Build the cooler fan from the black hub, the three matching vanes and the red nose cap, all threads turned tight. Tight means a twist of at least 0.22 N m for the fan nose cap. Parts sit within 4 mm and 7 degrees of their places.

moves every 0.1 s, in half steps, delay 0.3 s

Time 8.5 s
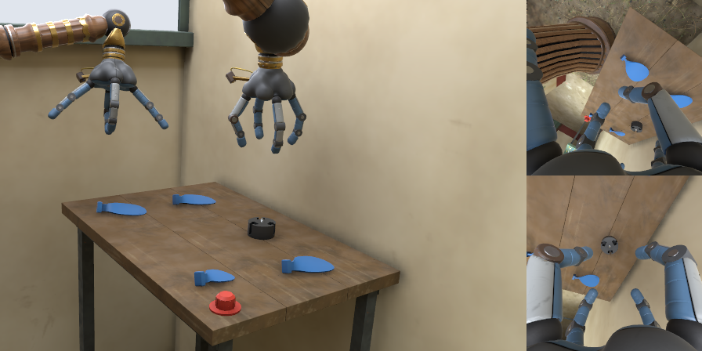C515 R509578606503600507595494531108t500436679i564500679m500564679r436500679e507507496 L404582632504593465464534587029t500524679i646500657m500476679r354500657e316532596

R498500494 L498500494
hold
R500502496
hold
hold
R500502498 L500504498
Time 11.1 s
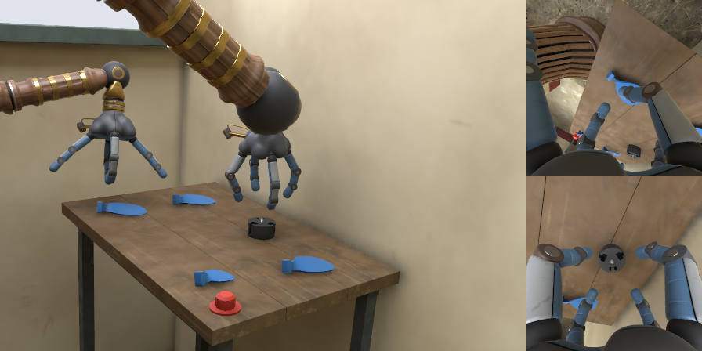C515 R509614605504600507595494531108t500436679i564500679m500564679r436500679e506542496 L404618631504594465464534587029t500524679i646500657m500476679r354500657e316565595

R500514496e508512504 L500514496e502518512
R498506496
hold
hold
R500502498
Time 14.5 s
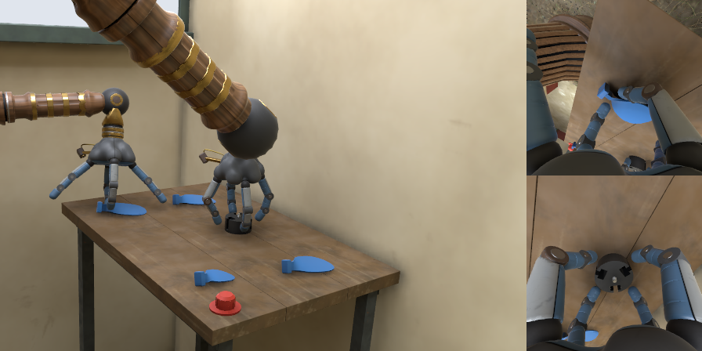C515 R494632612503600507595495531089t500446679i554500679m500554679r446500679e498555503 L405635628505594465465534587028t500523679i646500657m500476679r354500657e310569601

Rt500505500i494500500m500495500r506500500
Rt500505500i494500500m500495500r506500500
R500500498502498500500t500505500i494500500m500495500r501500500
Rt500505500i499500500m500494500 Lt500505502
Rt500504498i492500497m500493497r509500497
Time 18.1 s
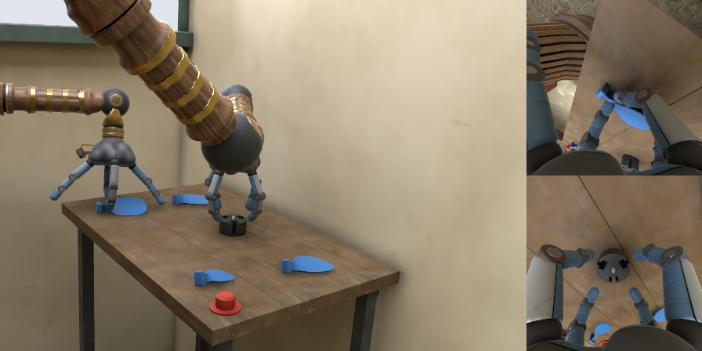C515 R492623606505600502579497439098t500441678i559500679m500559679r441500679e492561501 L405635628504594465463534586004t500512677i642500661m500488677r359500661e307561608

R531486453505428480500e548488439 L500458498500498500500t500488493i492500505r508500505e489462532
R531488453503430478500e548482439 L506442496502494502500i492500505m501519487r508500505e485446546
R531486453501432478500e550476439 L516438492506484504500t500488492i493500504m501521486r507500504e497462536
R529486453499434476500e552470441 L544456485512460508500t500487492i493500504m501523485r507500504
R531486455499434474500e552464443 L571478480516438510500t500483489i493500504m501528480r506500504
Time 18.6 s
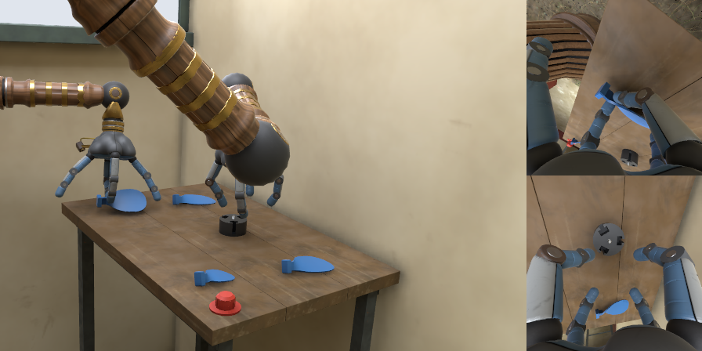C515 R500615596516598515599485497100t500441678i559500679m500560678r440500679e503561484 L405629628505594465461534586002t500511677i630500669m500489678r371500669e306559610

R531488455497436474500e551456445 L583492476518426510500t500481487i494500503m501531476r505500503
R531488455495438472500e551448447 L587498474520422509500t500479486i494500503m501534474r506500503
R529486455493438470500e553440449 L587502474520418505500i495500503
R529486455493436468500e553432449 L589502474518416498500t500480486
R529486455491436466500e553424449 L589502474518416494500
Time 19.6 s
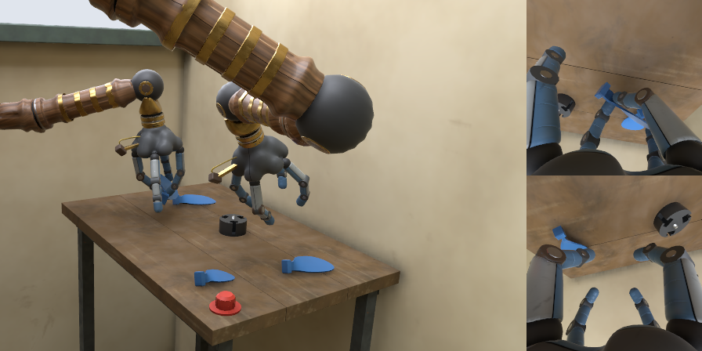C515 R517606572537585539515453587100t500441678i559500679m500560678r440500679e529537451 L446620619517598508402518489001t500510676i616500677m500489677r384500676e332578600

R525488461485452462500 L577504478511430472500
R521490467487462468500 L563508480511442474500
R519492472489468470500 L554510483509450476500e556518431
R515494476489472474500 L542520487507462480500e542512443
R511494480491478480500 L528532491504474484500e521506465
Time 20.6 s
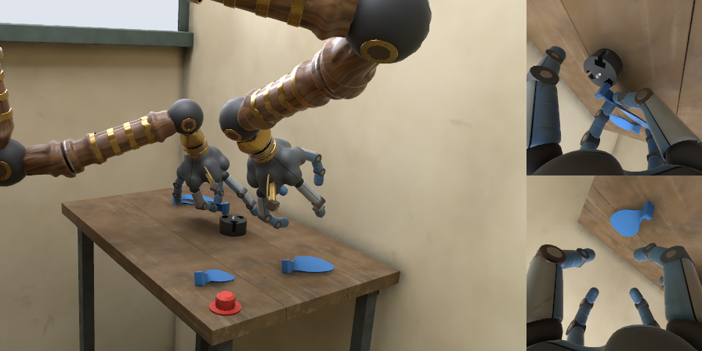C515 R529600556548570553435488575100t500441678i559500679m500560678r440500679e540504440 L479625611525587542466548419001t500510676i616500677m500489677r384500676e363594562

Lt500494496i498500501m501516490r503500501
Li501500500r500500499
L492504502i502500499r497500499
R496500502 L490504502
L490504502
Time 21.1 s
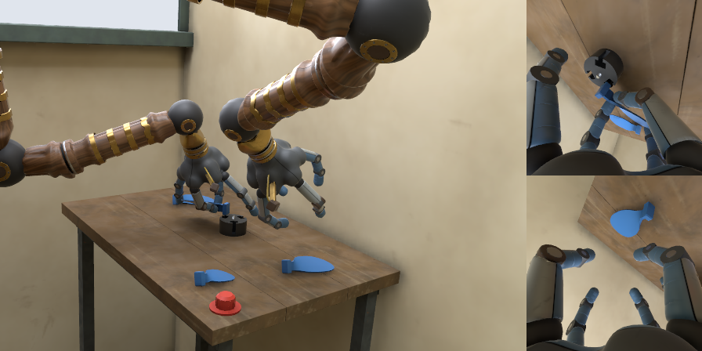C515 R529600556548570553435488575100t500441678i559500679m500560678r440500679e540504440 L479625611525587542466549420002t500511677i613500678m500489678r388500678e362595561

hold
hold
hold
Rt500497501i505500501m500503501r495500501
Rt500485504i523500503m500514504r480500502
Rt500467504i554500498m500531504r448500498
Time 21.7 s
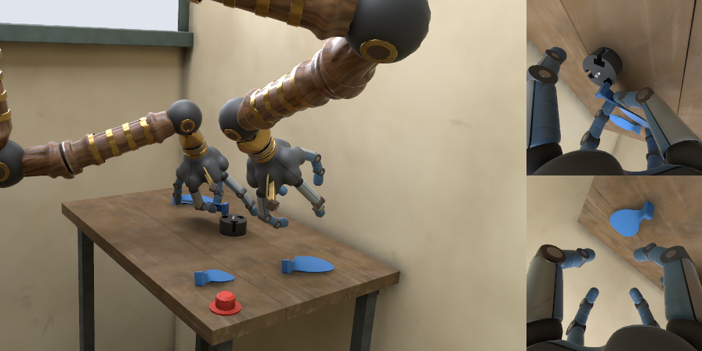C515 R529600556548570553435488575100t500441678i559500679m500560678r440500679e540504440 L478625612525587542466549420003t500512677i614500677m500489677r385500677e362595560

Rt500458500i570500485m500542500r429500485
Rt500468496i560500477m500535496r438500477
Rt500482496i527500486r471500485
Rt500492498i515500489r485500488
Ri508500494r492500494
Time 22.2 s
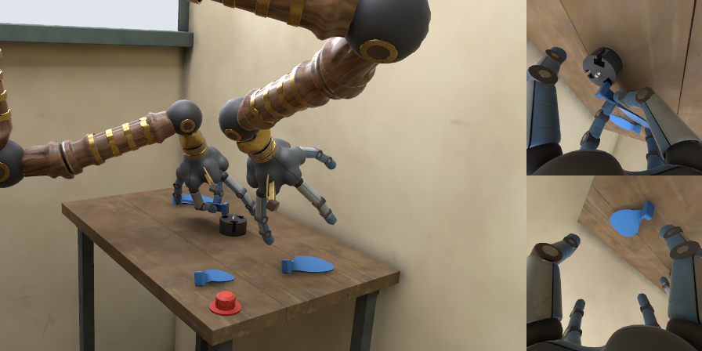C515 R529600556548570553435488575175t500402682i622500674m500596682r379500674e540504440 L478625612525587542466549420003t500512677i614500677m500489677r385500677e362595560

Rt500499500
Rt500504500m500499500
R498506502496500502500t500512500m500493500 L496506498502500500500
R498510502492502504500t500513500m500488500 L496508494506498502500
R498512502488502504500t500510500m500488500 L496512494
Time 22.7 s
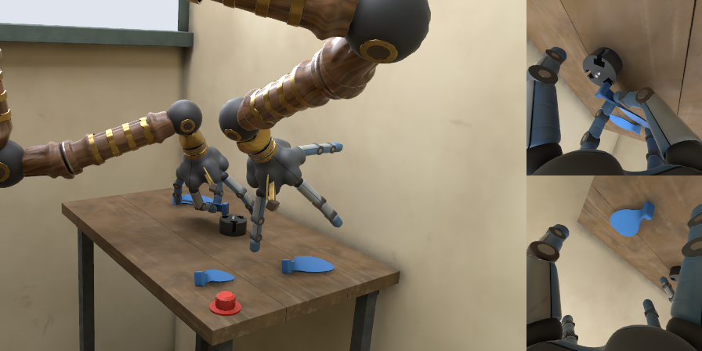C515 R529600556548570553435488575196t500390679i645500658m500609679r354500657e540504440 L478625612525587542466549420003t500512677i614500677m500489677r385500677e362595560

R498512500488502506500t500506500m500489500 L494516498502498500500
R498514502486502508500t500505500m500489500 L494520500
R498516502482502508500t500505500m500488500 L494522500
R498520504478502509500t500506500m500488500e505452556 L494522500
R500524502476504511500t500507500m500488500 L492524500
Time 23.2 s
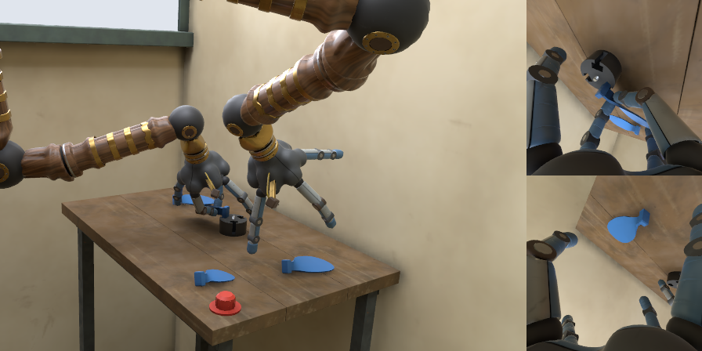C515 R529603556546576546437492577168t500406679i646500657m500593679r354500657e541502445 L479627611524586545466551421003t500512677i614500677m500489677r385500677e363595559

R498524502474504511500t500508500m500488500 L492526500
R498524504474504511500t500508500m500488500 L492524498
R498524504474504511500t500508500m500488500 L492516498
R498526504474504511500t500508500m500488500
R500526502474504511500t500508500m500488500 L494504500t500492496i501500500
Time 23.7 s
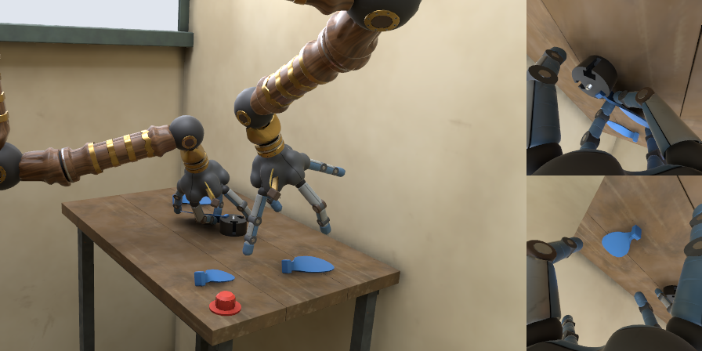C515 R529610556539588527439503579139t500416679i646500657m500574679r354500658e541495458 L479633611524586545466551421003t500512677i614500677m500489677r385500677e362595556

R500526502472504511500t500508500m500488500
R500526504474504511500t500510500m500488500e486490560
R498526504474504511500t500511500m500488500 Lt500489494m501520487
R500526502476504511500t500512500m500488500 L492504498t500487492m501524484
R500526502476504511500t500512500m500488500 Lt500484490m501527481
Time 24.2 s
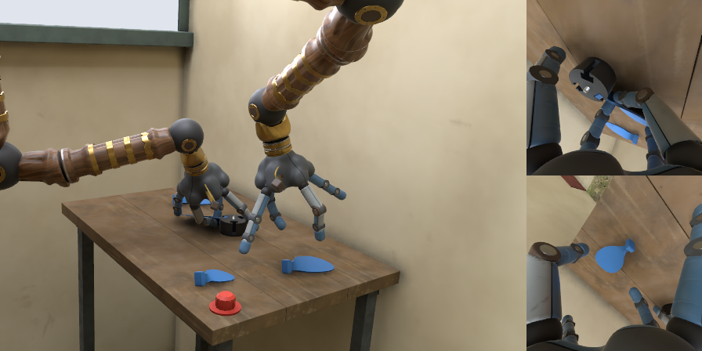C515 R529617556529596502441516579108t500429679i646500657m500557679r354500658e539493473 L479634611524586545466551421002t500511677i615500677m500489677r385500677e362595557

R498524502478502509500t500513500m500487500 Lt500482488m501531477
R498520502480502507500t500513500m500487500 Lt500480486m501533474
R498518500484502506500t500513500m500487500 Lm501534473
R500514502488502504500t500513500m500488500
R500512500488502504500t500513499m500494499
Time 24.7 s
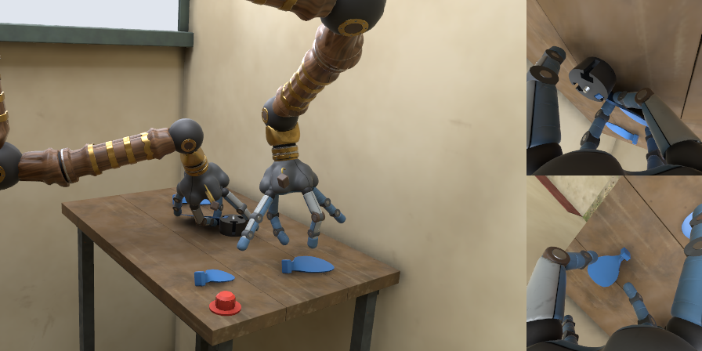C515 R529624556519596480441527576070t500449679i646500657m500538679r354500658e535498486 L479634611524586545466551421001t500511677i615500677m500490677r385500677e361595557

R498512500490502504500t500513499m500495499
R500508500494500502500t500510499m500498499 Lt500483489i499500500m501529478
Rt500506497i497500503m500487495r502500501 Lt500485490m501527481r501500500
Rt500501500i501500500m500499500r500501500 Lt500483488m501530477
Rt500501500i501500500m500498499 Lt500480486i501500500m501533474r499500500
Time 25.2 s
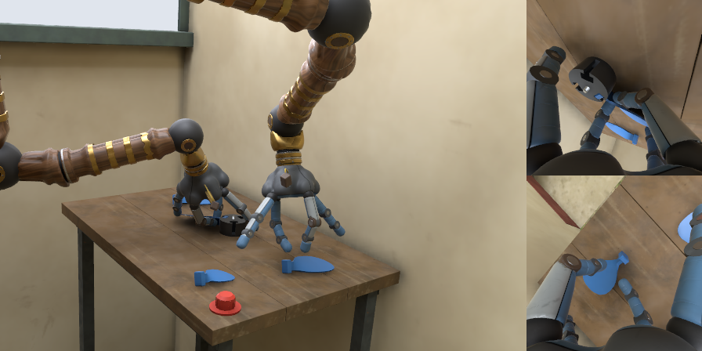C515 R529627556514594469441533574036t500470679i646500657m500525679r354500658e531503494 L479634611524586545466551421001t500510676i615500677m500490677r385500677e361595557

Rt500510496i498500502m500489493r504500503 Lr499500500
Rt500500501i500500499m500503502r500499500 Lt500486491i499500501m501526482r501500500
Rt500499501i500500499m500501501r499500499 Lt500492495m501516490
Rt500505498i497500502m500493497r503500502 Lt500498499i499500500m500504498r500500499
R498506498t500500501i503500497m500505502r499500499 Lt500501500i501500499m500499500r498500500
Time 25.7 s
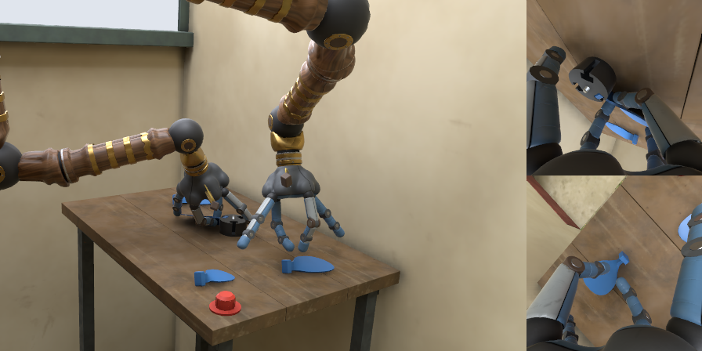C515 R529627556514594468441534573017t500478676i645500658m500515674r357500660e531503494 L479634611524586545466551421001t500510676i615500677m500490677r385500677e361595557

R498518492500502500500i505500496m500507503 Lm500499500
R498528488500504498500t500496503i509500492e498504504 L494504498500498498500t500502499m500499499
R500528488i505500496e498504504 Lt500502499m500498499r501500500
R502524492i504500497e500502500 L492496496t500508501i509500496m500492500r492500496
R502524492i501500499 L486478486t500510502i516500491m500488501r483500491
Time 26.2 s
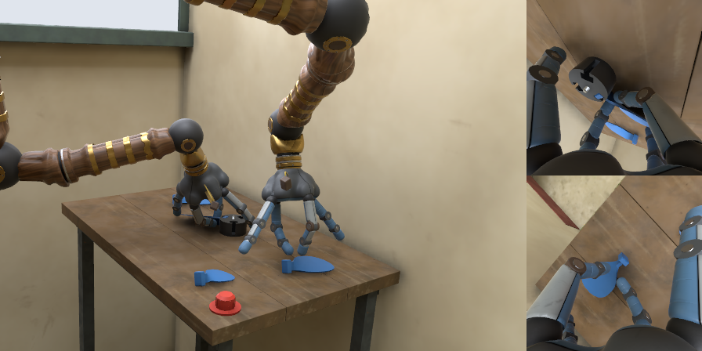C515 R529630555514594468441534574026t500476678i642500662m500522678r355500658e531505494 L479634611524586545467551420005t500512677i615500677m500487678r384500677e361595557

R500520492 L478458481498504502500i517500490r479500487
Ri501500499 L470446493496520512500t500504501i516500490m500495501r481500486
L464448517493538520500i512500492r487500490
L461470543491554524500i510500493r491500493
Rm501502501 L462488563489564526500i508500494r495500496
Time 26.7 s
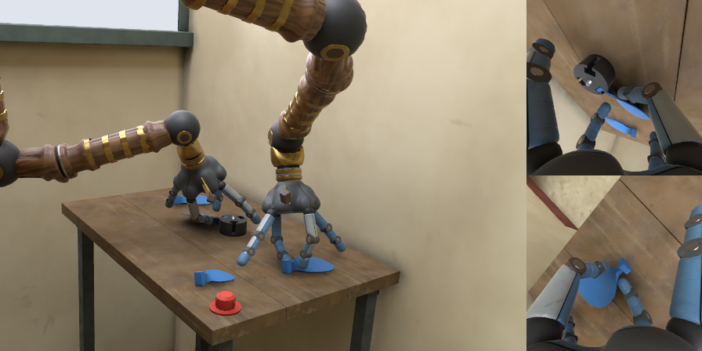C515 R529635553514594468442534574028t500475679i644500659m500523678r355500658e530508494 L476628609524587543464549421027t500523678i631500668m500476678r367500668e359595560

L464496573487568526500i506500495r497500498e478458643
L466496573487570522500e476446643
R498502498m500503502 L468494573488572518500
L468494573486572514500
Rm500504502 L468494573486572510500
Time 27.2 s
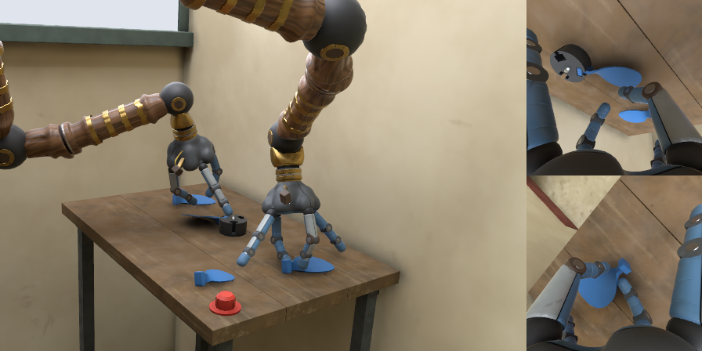C515 R529635553514594468442534574028t500475679i645500659m500523678r355500658e530508494 L467622622521595523418530451028t500524678i645500658m500476678r354500658e355590580

L468494573486572506500
L468494573484572502500
Rm501505502 L470494573484572498500
L470496571486570496500
L468500569486570492500
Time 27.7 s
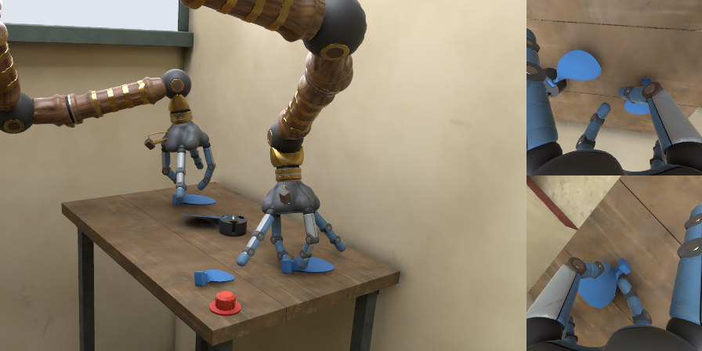C515 R529635553514594468442534574028t500475679i645500659m500523678r355500658e530508494 L459621641518598498403519513028t500524678i646500657m500476678r354500658e348575608

Rm501506502 L472510563484568488500
L479520549486558488500e523450549
L489534522492536492500e519472527
L498538502498516496500
Rm500506503 L500524492
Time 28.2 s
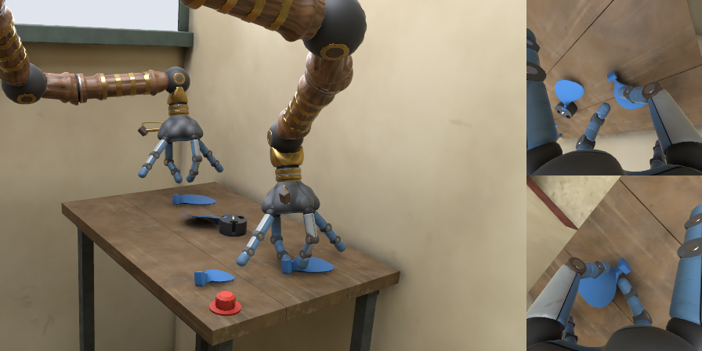C515 R529635553514594468442534574028t500475679i645500659m500523678r355500658e530508494 L451622660515595471431531566028t500524678i646500657m500476678r354500658e349559626

Rm500506503
hold
Rm500506503
L500502498
R500504498
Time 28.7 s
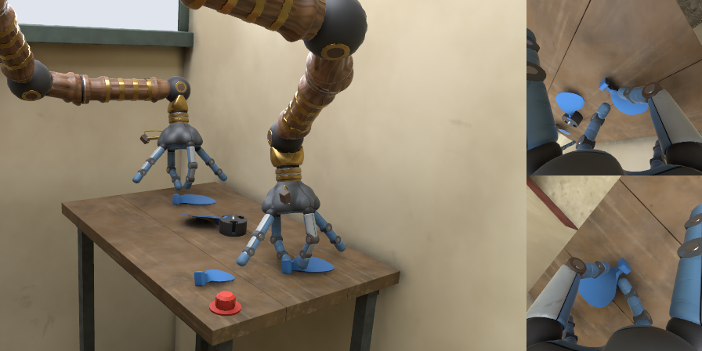C515 R529635553514594468442534574029t500475679i645500659m500524678r355500658e530508493 L450627661514594467441534573028t500524678i646500657m500476678r354500658e351557628

Rm500507503 L502500498
L506498496
hold
hold
hold
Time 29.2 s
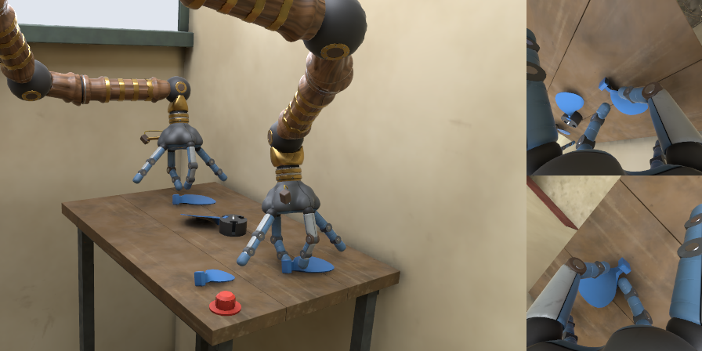C515 R529635553514594468442534574029t500475679i645500659m500524679r355500658e530508493 L451627661514594468441534573028t500524678i646500657m500476678r354500658e351557628

Rt500505500m500497501 L498514492500502498500
R500504498500498500500m500496501 L500526484
Rt500505500m500495500 L502526484502502500500
R500504496t500505500m500495500 L502522488
R500502496498498502500t500505500m500495500 L502522490
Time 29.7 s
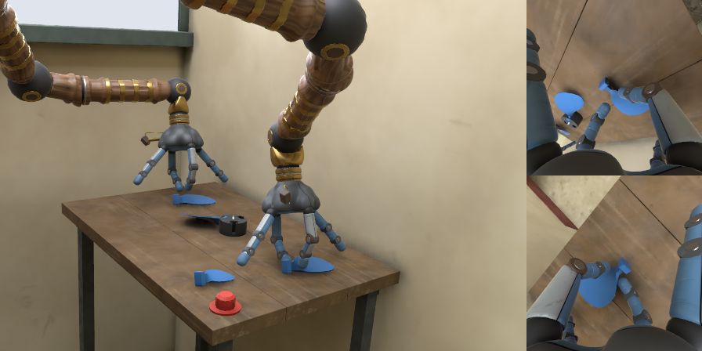C515 R529635553514594468442534574025t500478679i645500659m500522679r355500658e530508493 L451629660514593467442535573028t500524678i646500657m500476678r354500658e352557628

Rt500505500m500495500 L502520492
Rt500505500m500495500 L502512494
Rt500504498i501500499m500494497
Rt500510493i498500502m500485490r506500505 Lt500501501
R500502498500498500500t500514490i493500505m500478485r508500506 Lt500502501
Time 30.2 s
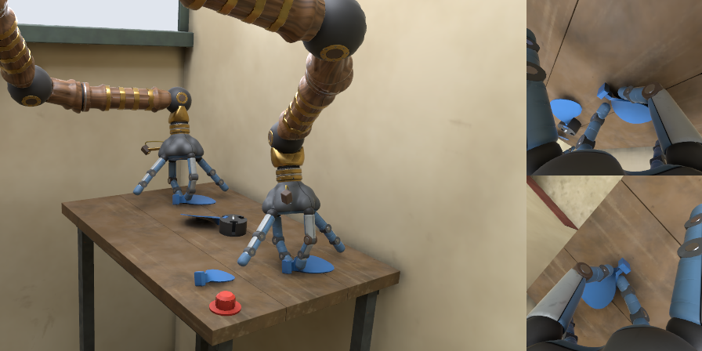C515 R529635553514593467440534573011t500485680i645500659m500515680r355500658e530508494 L452635657514594468442534574028t500523678i646500657m500476678r354500658e352560626

Ri491500507m499482488r508500506
R500498498t500510494i491500507m499488493r508500506
R500480498i495500503r508500506
R500460498i498500501r508500505 Lt500503501
R498446500502502500500m500488493r508500505e514450488 Lt500503502
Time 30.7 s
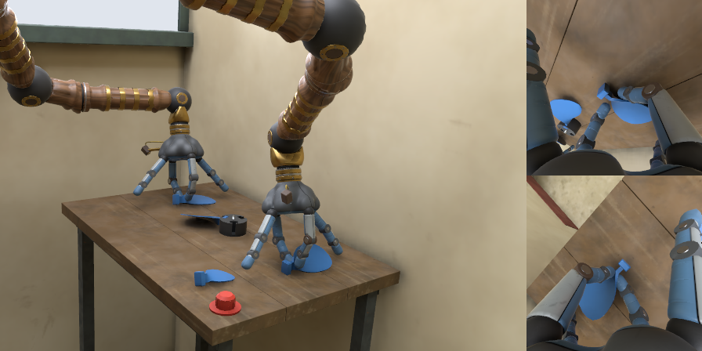C515 R529635553514593467440534572003t500488677i633500668m500510676r362500664e530508494 L452635657514594468442534574028t500523678i646500657m500476678r354500658e353560626

R494442504504510500500i502500498r508500505e512448492
R481452520508534500500r508500505e508468492 Lt500503502
R467470535514558500500r509500505e506490488
R461486543516572502500t500512493m500484491r508500504e502508494
R459496547514578504500t500515491m500481488e498518498
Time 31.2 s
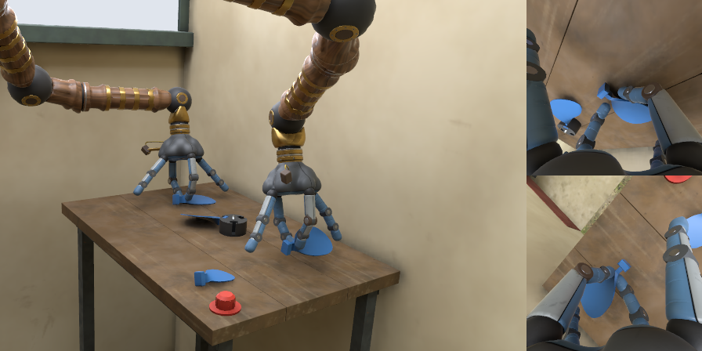C515 R528623555513594469445533577003t500488677i624500674m500510676r374500672e532500492 L452635657514594468442534574028t500524679i646500657m500476678r354500658e353560626

R459502547512580506500t500518489m499478485r503500501e496522502 Lt500504501
R457502547508580506500t500520486m499475482e496518500
R457500547504580508500t500522484i506500496m499472479e494520504 Lt500504502
R459502547502580510500t500523483m499471478e494522504 Lt500504502
R459502547498580514500e492524506
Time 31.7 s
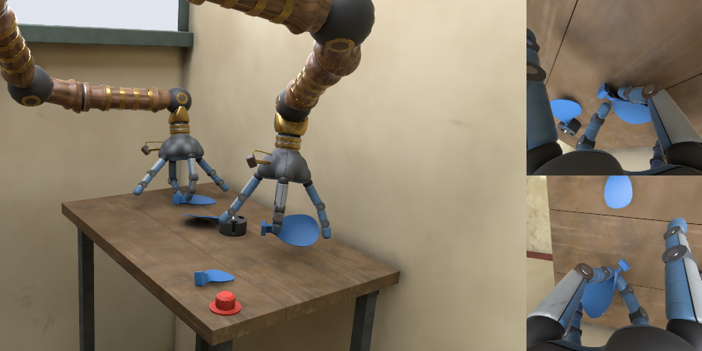C515 R516620568491597479509522597002t500488677i623500675m501510676r384500677e532504490 L452635657514594468442534574028t500523678i646500657m500476678r354500658e353560626

R457502547494578516500e490524508
R457502547490578516500e488524512 Lt500505502
R459502547488576518500e488522512
R459506545485574520500e486526514
R463512541483566520500e484524516
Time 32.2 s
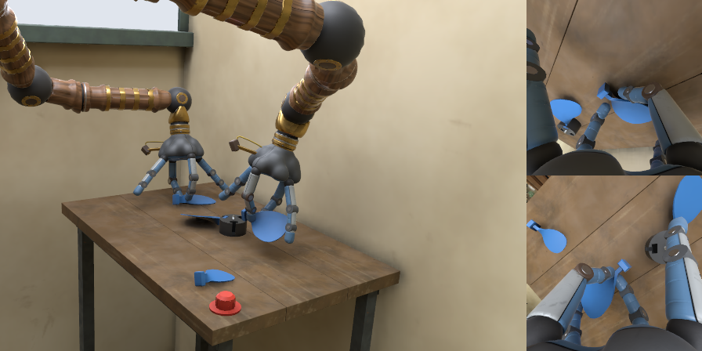C515 R504620582469595491571530564001t500489677i624500674m500509676r384500677e530512492 L452635657514594468442534574028t500524679i646500657m500476678r354500658e353560626

R471522529488548516500
R484526516492528510500 L498502498
R492520506498512504500
hold
Rt500521485i505500497m499474481r501500501
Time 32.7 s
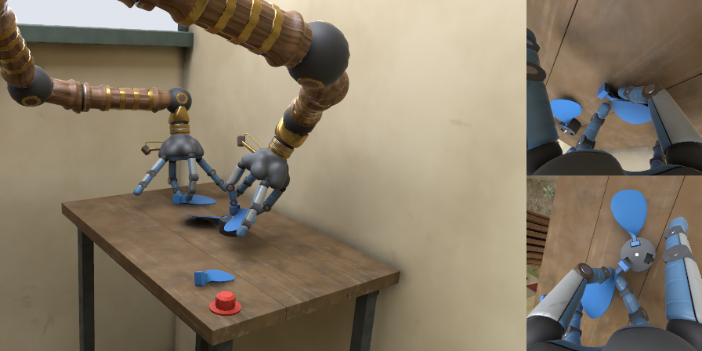C515 R494623593452588501587548511001t500489677i624500674m500509676r384500677e525520496 L452635657514594468442534574028t500524678i646500657m500476678r354500658e353560626

Rt500515490i504500498m499482488r503500502
Rt500510494i503500498m499490494r505500502
Rr502500501 Lt500505503
R500500496t500510494i501500499r500500499
R502500496i499500500r498500499
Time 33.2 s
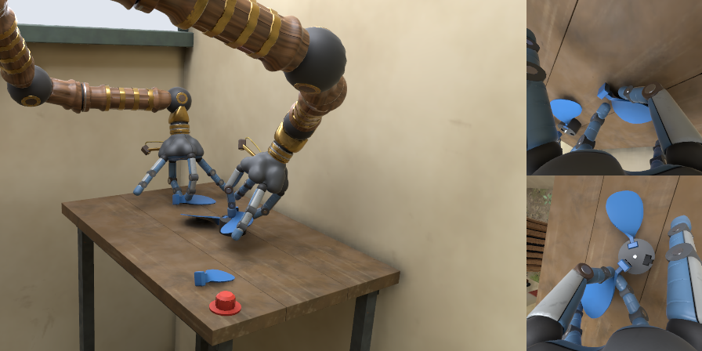C515 R494625594451587502587549508002t500489677i627500673m500510676r386500678e524522497 L452635657514594468442534574029t500524679i646500657m500476678r354500658e352560626

hold
Ri496500502r498500499
Ri495500502m500490494
Lt500506502
R498504496498500502500i495500502
R498510498498502504500i495500502
R498514498498502504500
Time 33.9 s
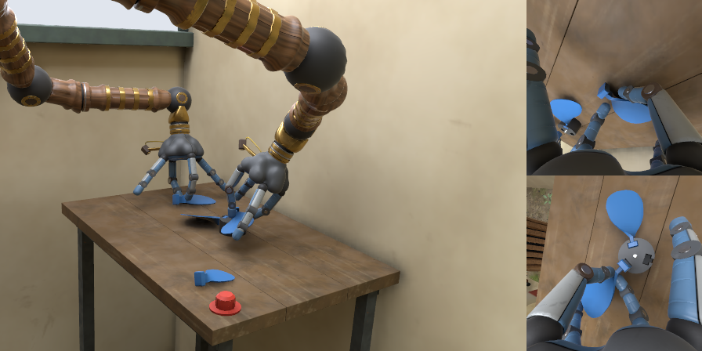C515 R494625594451587502587549508003t500488677i623500674m500510676r385500677e524522497 L452635657514594468442534574028t500524679i646500657m500476678r354500658e352560626

R498516498
R498516498
R500520498
R500522498
R500522498
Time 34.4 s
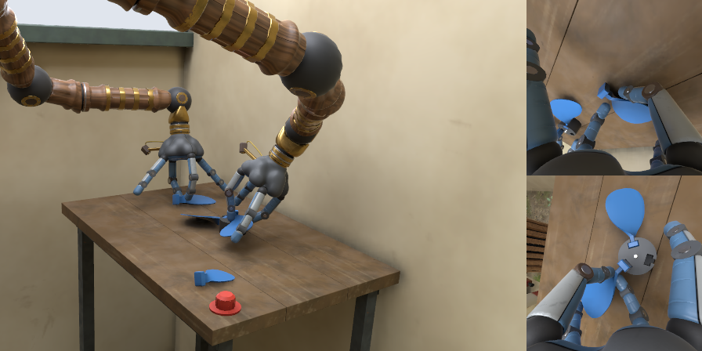C515 R493627594449586501586551507003t500488677i617500676m501511676r385500677e522525498 L452635657514594468442534574029t500524679i646500657m500476678r354500658e352560626

R500522498
R498522498
R500518498
Re500492506
hold
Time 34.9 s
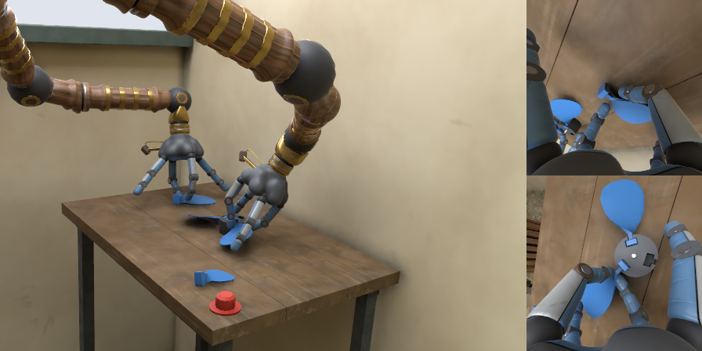C515 R493633594449586501586551507003t500488677i617500676m501511676r385500677e520528499 L452635657514594468442534574029t500524679i646500657m500476678r354500658e352560626

Lt500505502
hold
Rt500505497m499495498 Lt500496501m500504501
R500502498502500500500t500499500m500499500 Lt500495500
Rm500501500 L500502498500498500500t500495500m500505500
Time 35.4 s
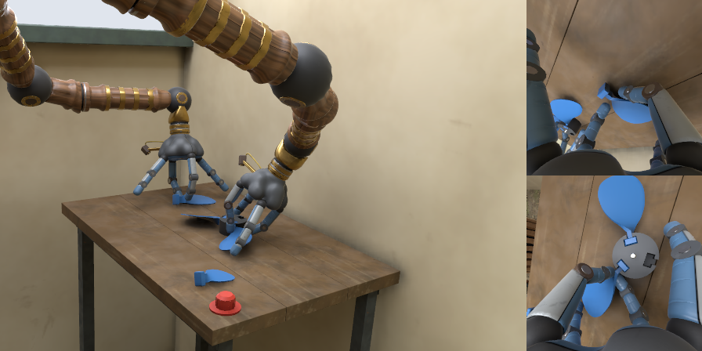C515 R493635594449586501586551507003t500488677i617500676m501511676r385500677e519529500 L452635657514594468442534574029t500524679i646500657m500476678r354500658e352560626

Rt500499500m500502500 L500502496t500494499m500506499
R498500498500498500500t500498499m500502499 Lt500495500m500506500
Rt500497500i502500499m500503500r498500499 L500500498500498500500t500495500m500505500
R506488498502498500500t500490501i513500493m500510501r486500493 Lt500495500m500505500
R520466497i517500491m500511501r483500491 Lt500495497i499500501m500508495
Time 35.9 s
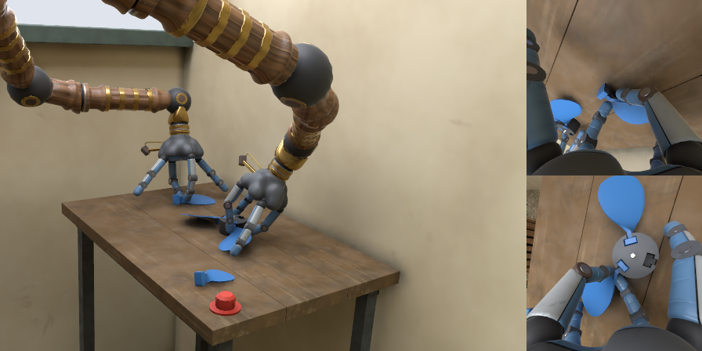C515 R493635594449586502586551507007t500486678i617500676m501512677r385500677e519529499 L452635657514594468441534574015t500517679i646500657m500482679r354500658e352560625

R536448489508492494500t500493501i517500490m500509502r479500488e533454481 L500500498500498500500t500488491i494500505m500521486r504500503
R545438475518478486500i515500490r483500488e549438457 Lt500481486i493500506m500531477r507500506
R547444461529462477500i512500490r488500491e556434435 Lt500480486i492500506m500530478r508500506
R539460451537452469500i509500493r495500495e554438423 L498500496500500502500t500482488i492500506m500528480r508500506
R533472449537446463500m499501500r495500496 L498488498t500480486i492500506m500531476r508500506
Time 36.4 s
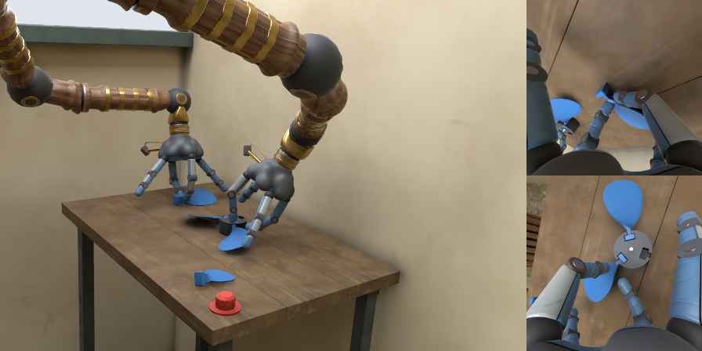C515 R499627593452588503587547515028t500476679i634500667m501524678r364500666e523525497 L452635657515594468440534572004t500511677i643500660m500488677r357500660e352560625

R531476449533442461500i503500498r495500496 L500470498i492500505r508500505
R529476451529440459500r497500497 L502452498t500481487i492500505r508500505
R529478451527442457500r496500497e526436443 L504442494i492500505m502531476r508500505e495474520
R529480449523442457500e521430449 L523446477498500498500i492500505r508500505e508478518
R529480449519442454500e517432454 L551464453496502496500i491500505r509500505e532488511
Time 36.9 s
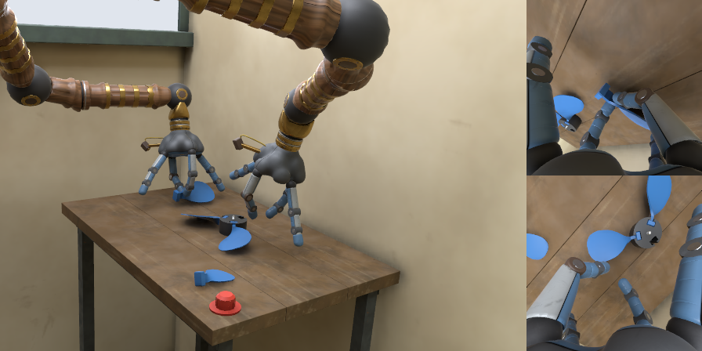C515 R510617581478596516575506566030t500475679i646500658m500525679r357500660e536510476 L452631657514594468440534572001t500509675i630500669m499489677r369500669e352560626

R531480449515442450500e513436460 L576484436494504496500e552496505
R533480449511444448500e509438464 L586496428494504494500e560498502
R531480449507444448500 L588500426494504494500t500484489i496500501m502529479r504500502e562500498
R529480451503444446500 L588500424494504492500t500481487i497500501m502532475e564500496
R529480451499446444500 L586502424494504492500i497500501r503500501e564498494
